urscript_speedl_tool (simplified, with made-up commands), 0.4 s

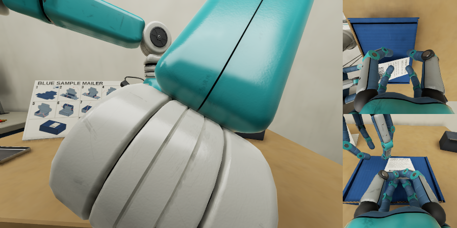R 11 124 251, 7 38 92, 70 64 -32, 0, tips 0 -6 121, 6 0 122, 0 6 122, -6 0 121. L -43 109 324, 0 100 0, -66 0 75, 43, tips 0 28 123, 28 0 123, 0 -28 123, -29 0 124. Base. Head 0 14. Camera 244, 0 25 97, 100 0 0

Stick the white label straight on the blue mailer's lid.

right: speedl(in_tool([0.000, 0.000, 0.000, 0.00, 0.00, 0.00]), a=5)
right: rq_move(255)
right: set_thumb([0.000, 0.000, 0.000])
right: set_index([0.000, 0.000, 0.000])
right: set_middle([0.000, 0.000, 0.000])
right: set_ring([0.003, 0.000, 0.000])
left: speedl(in_tool([-0.036, -0.035, 0.021, 0.00, 0.00, 0.00]), a=5)
left: rq_move(168)
left: set_thumb([0.000, 0.000, 0.000])
left: set_index([0.000, 0.000, 0.000])
left: set_middle([0.000, 0.000, 0.000])
left: set_ring([0.000, 0.000, 0.000])
set_base([0.000, 0.000, 0.000])
set_head([0.00, 0.00])
